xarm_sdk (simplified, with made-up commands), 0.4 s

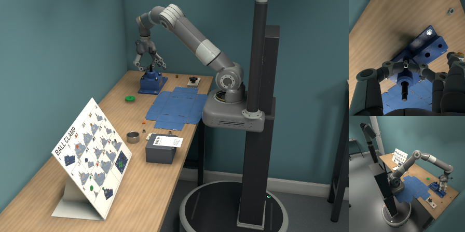R 581 -351 101, 0 0 -100, -69 -72 0, 7, tips 0 -18 158, 30 106 171, 0 12 160, -30 106 170. Base. Camera -110 1823 953, 21 -87 -45, -97 -23 -1
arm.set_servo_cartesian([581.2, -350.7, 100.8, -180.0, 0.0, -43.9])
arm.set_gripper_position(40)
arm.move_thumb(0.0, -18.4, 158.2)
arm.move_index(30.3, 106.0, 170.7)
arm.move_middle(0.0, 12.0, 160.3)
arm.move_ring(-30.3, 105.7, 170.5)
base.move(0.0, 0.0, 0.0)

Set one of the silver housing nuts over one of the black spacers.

arm.set_servo_cartesian([581.7, -350.9, 97.6, -180.0, 0.0, -43.9])
arm.set_gripper_position(0)
arm.move_thumb(0.0, -15.3, 156.1)
arm.move_index(30.3, 105.9, 170.8)
arm.move_middle(0.0, 7.3, 158.1)
arm.move_ring(-30.3, 106.7, 169.9)
